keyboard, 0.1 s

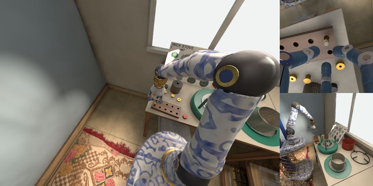R 113 611 384, 1 100 0, -39 1 92, 25, tips 0 -21 146, 18 10 147, -18 10 147. Base. Camera 1520, 0 81 58, 100 0 0

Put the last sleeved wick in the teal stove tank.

> a1 f9
